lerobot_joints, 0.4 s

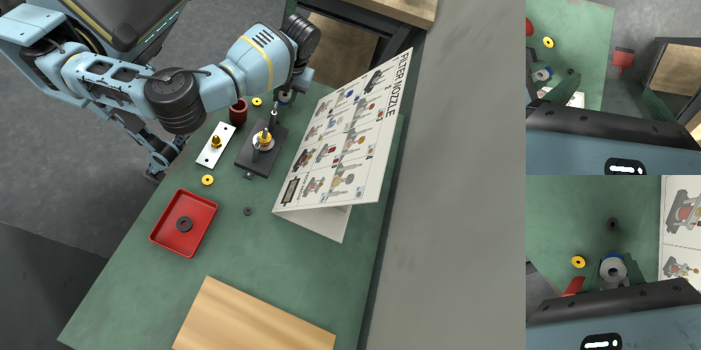R joints 136 6 -90 73 -80 94 -24, 557 21 60, 0 1 -100, 100 5 0, 38. L joints 159 43 -95 100 -63 103 -122, 487 221 197, 0 0 -100, 0 100 0, 110. Torso joints 265. Base. Camera 674 -513 650, -10 43 -90, 90 43 10
{"right_j1.pos": 136.4, "right_j2.pos": 5.5, "right_j3.pos": -90.2, "right_j4.pos": 73.4, "right_j5.pos": -79.7, "right_j6.pos": 93.5, "right_j7.pos": -24.4, "right_grip.pos": 34, "left_j1.pos": 158.6, "left_j2.pos": 43.4, "left_j3.pos": -94.9, "left_j4.pos": 99.6, "left_j5.pos": -63.2, "left_j6.pos": 103.3, "left_j7.pos": -121.5, "left_grip.pos": 100, "t1.pos": 264.7, "forward.pos": 0.0, "left.pos": 0.0, "turn_left.pos": 0.0}

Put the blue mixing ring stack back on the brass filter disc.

{"right_j1.pos": 143.4, "right_j2.pos": 8.7, "right_j3.pos": -85.6, "right_j4.pos": 71.3, "right_j5.pos": -75.1, "right_j6.pos": 101.9, "right_j7.pos": -27.7, "right_grip.pos": 25, "left_j1.pos": 158.6, "left_j2.pos": 43.4, "left_j3.pos": -94.9, "left_j4.pos": 99.7, "left_j5.pos": -63.2, "left_j6.pos": 103.3, "left_j7.pos": -121.5, "left_grip.pos": 100, "t1.pos": 264.7, "forward.pos": -0.1, "left.pos": 0.0, "turn_left.pos": 0.0}
